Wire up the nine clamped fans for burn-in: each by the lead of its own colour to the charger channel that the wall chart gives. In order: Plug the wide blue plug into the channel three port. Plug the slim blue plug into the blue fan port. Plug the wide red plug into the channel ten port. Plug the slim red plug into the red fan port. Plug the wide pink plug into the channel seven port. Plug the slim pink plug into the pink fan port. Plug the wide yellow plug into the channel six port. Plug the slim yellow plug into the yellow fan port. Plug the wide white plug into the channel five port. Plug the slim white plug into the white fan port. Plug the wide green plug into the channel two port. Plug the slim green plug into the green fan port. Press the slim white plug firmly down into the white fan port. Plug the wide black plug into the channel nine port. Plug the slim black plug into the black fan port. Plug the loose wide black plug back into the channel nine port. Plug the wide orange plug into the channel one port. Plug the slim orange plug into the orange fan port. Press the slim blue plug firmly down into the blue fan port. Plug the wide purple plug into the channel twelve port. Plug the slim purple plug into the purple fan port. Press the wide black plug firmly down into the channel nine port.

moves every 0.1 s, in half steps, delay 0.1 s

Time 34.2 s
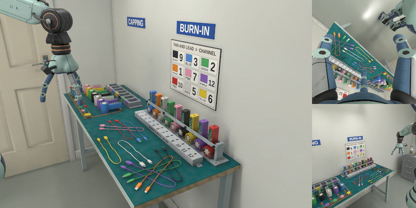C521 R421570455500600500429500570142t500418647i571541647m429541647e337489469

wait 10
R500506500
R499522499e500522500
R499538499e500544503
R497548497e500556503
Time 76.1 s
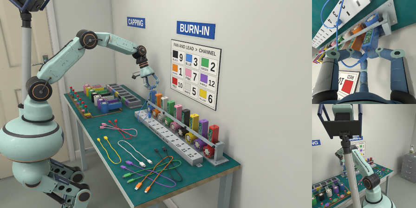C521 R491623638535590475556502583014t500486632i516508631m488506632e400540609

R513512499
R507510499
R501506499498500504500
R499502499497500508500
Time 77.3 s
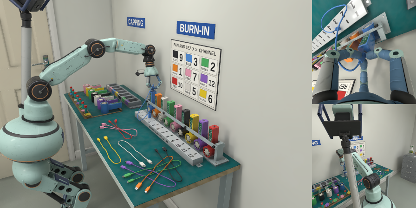C521 R492624640512597480553511584012t500486632i512507629m488507632e410554611

Ri499500500m505495496
R499500501504500502500i500500499
hold
hold
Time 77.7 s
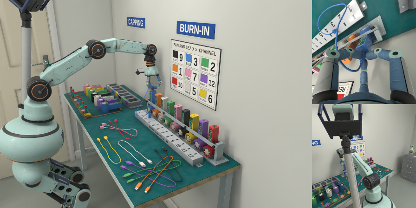C521 R492624642508599485553509585012t500486632i512507629m488507633e411554610

hold
R500502503500502500500t500505497i498499500m507494495
R501504501500504500500t500509494i494497497m512493491
R501504501500498500500t500510494m513493491
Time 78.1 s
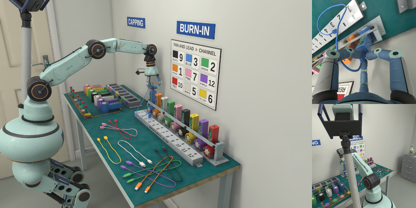C521 R492624642508599485553508584012t500486632i511506628m488507633e411554610

R501504501500492500500i496497498
R499506501500496500500
R496506501500506500500
R496508501500512500500
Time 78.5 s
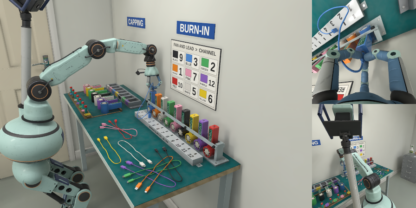C521 R492624641508599485552508585008t500487632i508504627m490509632e411554609

R499508501500514500500
R500508503499506501500
R500510503499494501500
hold
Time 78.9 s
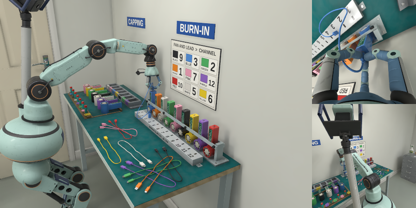C521 R492625641508598484557509582008t500487632i508504627m490509632e411555610

R500508503501496501500
hold
hold
R500510503500496500500t500510493i494498496m513489489
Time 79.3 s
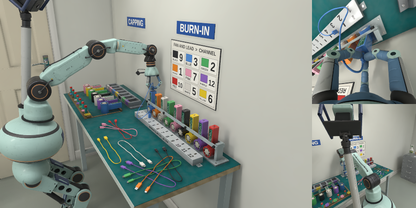C521 R492625641508599485554509583008t500487632i508504627m490509632e411555610

R500512503500494500500t500514490i490496492m517486484
R500512503500494500500m518486483
R498514504501498501500i490495492
R498514504501508501500
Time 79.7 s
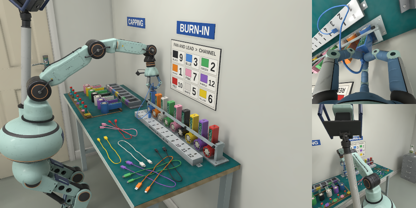C521 R492625641509598485552508585008t500487632i507504627m489509632e411554610

R498514504499512501500
R498514504499506501500t500516490i491494493m520486483
R498514507501498501500
R498514507501496501500
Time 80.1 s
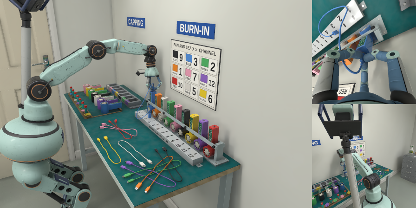C521 R492625641508598484556509582007t500487632i506504626m489508632e411555610

R498512507t500512492i494496495m516490487
Rt500504497i498499498m506496496
Rt500499500i501501500m499500500
Rt500497500i503502500m498502500
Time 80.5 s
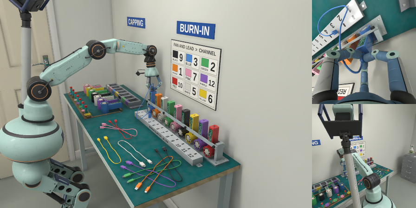C521 R492626641508598484555509583007t500486632i506504626m489508632e411555610

Rt500497500m497502500
hold
R501498499
R502494496
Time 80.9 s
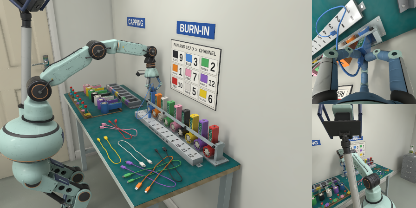C521 R491627642507599485555509583014t500483632i509506626m486510632e411555610

R503488494
R506478492508498503500
R507472490514494506500t500505500i502501506m504496500
R506472489515494508500
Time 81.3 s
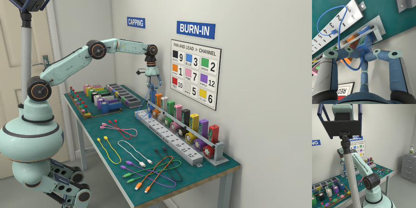C521 R492623641506599489553506584015t500483632i509506627m486510633e411555609

R505478493511496506500t500505501i501500505
R504488496507498505500t500504501i498498502m504497500
Rt500504500i496497500m504497500
R500502500t500505500i496497500m504497500
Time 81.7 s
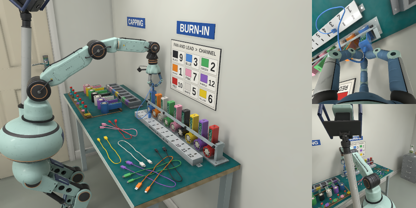C521 R493620640503600496551502586006t500489633i510506633m490506633e413554606

Rt500505500i499500500m505497500
R497502503t500505500m505498500
R495504507t500500499i500499499m505497499
R495508507t500504497i495496496m505497496
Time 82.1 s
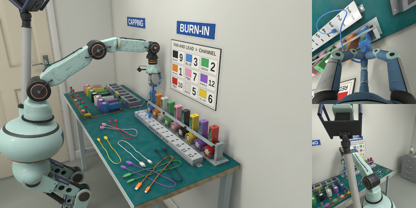C521 R493619640503600496551502586001t500493634i509506634m494504634e413554606

R497510506t500505496i494495495m505496495
R498514504i493496496
R499516501
R500518500
